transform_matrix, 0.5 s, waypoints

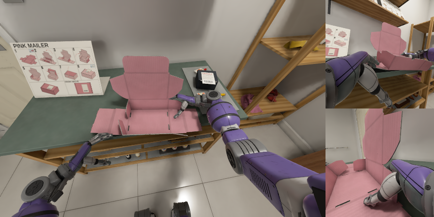R 546 -113 773, -21 73 -65, 75 55 37, 82, tips 31 2 125, 20 100 125, 4 97 125, -12 94 122. L 376 200 763, 22 -80 -57, -87 11 -49, 96, tips 15 12 123, 21 -106 124, 4 -105 125, -13 -105 122. Base. Head -9 52. Camera 172 -11 1268, 61 -9 -78, -15 -99 0
right matrix: -0.628 0.750 -0.207 0.546 0.414 0.548 0.727 -0.113 0.659 0.371 -0.655 0.773; gripper: 0.082; thumb: 0.031 0.002 0.125; index: 0.020 0.100 0.125; middle: 0.004 0.097 0.125; ring: -0.012 0.094 0.122
left matrix: -0.450 -0.866 0.218 0.376 -0.596 0.109 -0.796 0.200 0.665 -0.488 -0.565 0.763; gripper: 0.096; thumb: 0.015 0.012 0.123; index: 0.021 -0.106 0.124; middle: 0.004 -0.105 0.125; ring: -0.013 -0.105 0.122
base: 0.000 0.000 0.000
head: -0.149 0.902

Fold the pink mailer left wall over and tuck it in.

right matrix: -0.642 0.741 -0.197 0.543 0.416 0.552 0.723 -0.113 0.644 0.382 -0.663 0.767; gripper: 0.088; thumb: 0.015 -0.005 0.124; index: 0.021 0.098 0.126; middle: 0.004 0.098 0.125
left matrix: -0.479 -0.815 0.324 0.380 -0.339 -0.169 -0.925 0.191 0.809 -0.554 -0.196 0.819; middle: 0.005 -0.107 0.125; ring: -0.013 -0.108 0.121
